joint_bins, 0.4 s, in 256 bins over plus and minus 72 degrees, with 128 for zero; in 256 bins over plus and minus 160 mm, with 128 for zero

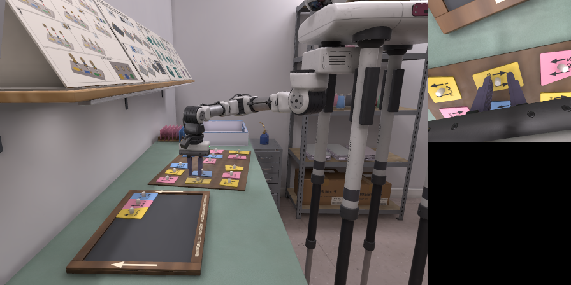R joints 57 82 -94 120 81 -90 -20, 656 28 50, 1 0 -100, 99 -12 1, 26. Torso joints 644. Base. Camera 553 1024 410, 3 -97 -23, -100 -3 -1

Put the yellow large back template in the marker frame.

132 128 128 131 128 128 129 59 128 128 128 128
